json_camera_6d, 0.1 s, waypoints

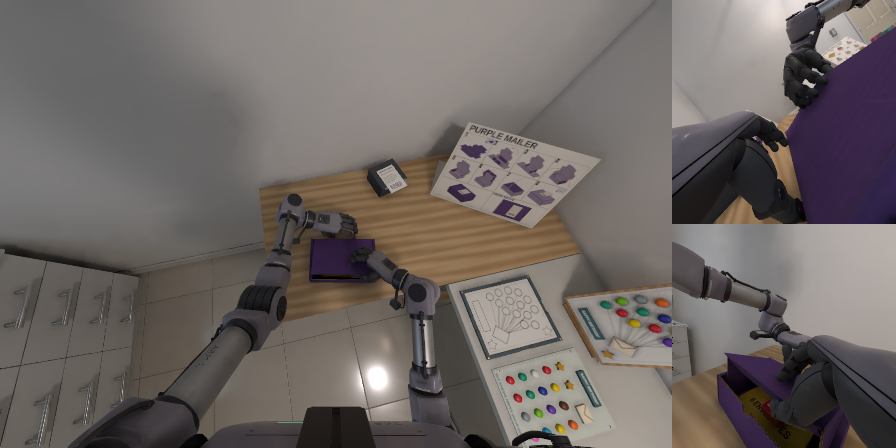R 66 150 744, -64 28 71, -41 -91 -1, 30, tips 16 31 123, 23 70 125, 5 82 126, -14 86 122, -35 80 110. L 28 42 842, 51 36 78, -85 10 52, 77, tips 15 0 124, 24 -91 126, 5 -93 125, -15 -93 122, -38 -92 108. Base. Head 0 69. Camera 856, 0 -36 -93
{"right": {"position": [0.066, 0.150, 0.744], "rotation": [-0.648, 0.299, -0.700, -0.410, -0.912, -0.010], "gripper": 0.030, "thumb": [0.016, 0.031, 0.123], "index": [0.023, 0.070, 0.125], "middle": [0.005, 0.082, 0.126], "ring": [-0.014, 0.086, 0.122], "little": [-0.035, 0.080, 0.110]}, "left": {"position": [0.028, 0.042, 0.842], "rotation": [-0.108, 0.926, -0.361, -0.851, 0.101, 0.516], "gripper": 0.077, "thumb": [0.015, 0.000, 0.124], "index": [0.024, -0.091, 0.126], "middle": [0.005, -0.093, 0.125], "ring": [-0.015, -0.093, 0.122], "little": [-0.038, -0.092, 0.108]}, "base": [0.000, 0.000, 0.000], "head": [0.001, 1.200]}

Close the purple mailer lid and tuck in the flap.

{"right": {"position": [0.065, 0.164, 0.752], "rotation": [-0.664, 0.248, -0.705, -0.448, -0.888, 0.109], "gripper": 0.014, "thumb": [0.016, 0.030, 0.123], "index": [0.022, 0.062, 0.124], "middle": [0.005, 0.065, 0.124], "ring": [-0.014, 0.083, 0.122], "little": [-0.035, 0.079, 0.110]}, "left": {"position": [0.027, 0.047, 0.845], "rotation": [-0.107, 0.926, -0.362, -0.861, 0.096, 0.499], "gripper": 0.062, "thumb": [0.015, 0.000, 0.124], "index": [0.024, -0.078, 0.125], "middle": [0.005, -0.092, 0.125], "ring": [-0.015, -0.094, 0.121], "little": [-0.038, -0.092, 0.107]}, "base": [0.000, 0.000, 0.000], "head": [-0.017, 1.200]}
